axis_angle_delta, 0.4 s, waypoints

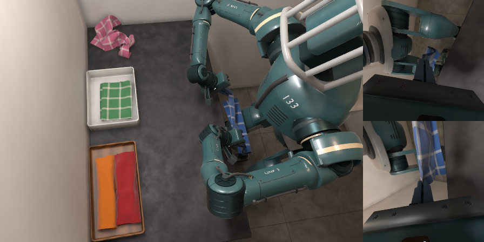R 167 -178 59, -71 5 -70, 71 1 -71, 3. L 168 49 57, -70 -4 -72, 72 -1 -70, 2. Camera 511 372 1063, -12 -40 -91, -99 15 6

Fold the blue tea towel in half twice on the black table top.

right position: 2.2 0.0 -0.9; rotation: 0.02 1.00 0.01 3.5; gripper: 0.4
left position: 2.3 0.1 -0.9; rotation: 0.00 1.00 0.02 3.3; gripper: 0.0
